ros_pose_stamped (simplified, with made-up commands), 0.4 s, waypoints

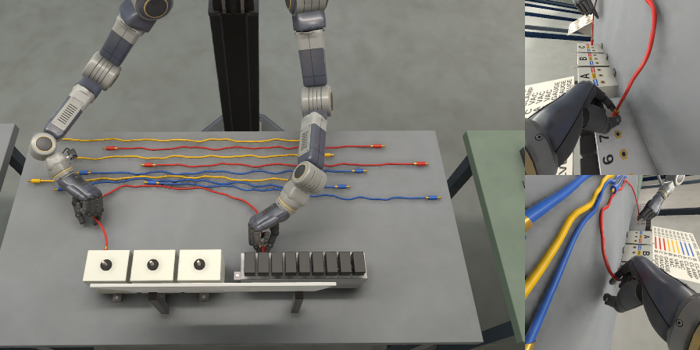R 583 -408 21, 73 -6 -68, 12 99 4, 11, tips 15 29 124, 15 65 126, 7 44 74, -9 40 66, -21 39 60. L 684 88 53, 70 -2 -71, 0 100 -3, 0, tips 17 -36 124, 16 -57 125, 7 -44 71, -10 -40 64, -21 -39 57. Base. Camera 1076 81 1202, -47 1 -88, 1 100 0
right_pose: {position: {x: 0.5833, y: -0.4078, z: 0.0209}, orientation: {x: 0.063, y: 0.914, z: -0.006, w: 0.402}}
right_gripper: {position: 0.0108}
right_thumb: {thumb_x: 0.0149, thumb_y: 0.0290, thumb_z: 0.1241}
right_index: {index_x: 0.0150, index_y: 0.0655, index_z: 0.1255}
right_middle: {middle_x: 0.0066, middle_y: 0.0441, middle_z: 0.0745}
right_ring: {ring_x: -0.0095, ring_y: 0.0403, ring_z: 0.0656}
right_little: {little_x: -0.0209, little_y: 0.0392, little_z: 0.0597}
left_pose: {position: {x: 0.6841, y: 0.0879, z: 0.0530}, orientation: {x: -0.005, y: 0.925, z: -0.014, w: 0.380}}
left_gripper: {position: 0.0000}
left_thumb: {thumb_x: 0.0166, thumb_y: -0.0361, thumb_z: 0.1242}
left_index: {index_x: 0.0161, index_y: -0.0575, index_z: 0.1250}
left_middle: {middle_x: 0.0067, middle_y: -0.0437, middle_z: 0.0714}
left_ring: {ring_x: -0.0099, ring_y: -0.0401, ring_z: 0.0638}
left_little: {little_x: -0.0210, little_y: -0.0391, little_z: 0.0573}
base: {forward: 0.0000, left: 0.0000, turn_left: 0.000}

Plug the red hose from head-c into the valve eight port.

right_pose: {position: {x: 0.5841, y: -0.4080, z: 0.0204}, orientation: {x: 0.063, y: 0.914, z: -0.006, w: 0.401}}
right_gripper: {position: 0.0106}
right_thumb: {thumb_x: 0.0148, thumb_y: 0.0291, thumb_z: 0.1241}
right_index: {index_x: 0.0150, index_y: 0.0645, index_z: 0.1245}
right_middle: {middle_x: 0.0065, middle_y: 0.0441, middle_z: 0.0745}
right_little: {little_x: -0.0207, little_y: 0.0392, little_z: 0.0598}
left_pose: {position: {x: 0.6975, y: 0.0893, z: 0.0554}, orientation: {x: -0.007, y: 0.922, z: -0.016, w: 0.386}}
left_gripper: {position: 0.0001}
left_thumb: {thumb_x: 0.0186, thumb_y: -0.0661, thumb_z: 0.1102}
left_index: {index_x: 0.0218, index_y: -0.0299, index_z: 0.1108}
left_middle: {middle_x: 0.0067, middle_y: -0.0438, middle_z: 0.0668}
left_ring: {ring_x: -0.0098, ring_y: -0.0400, ring_z: 0.0592}
left_little: {little_x: -0.0200, little_y: -0.0391, little_z: 0.0543}
base: {forward: -0.0001, left: 0.0000, turn_left: 0.000}
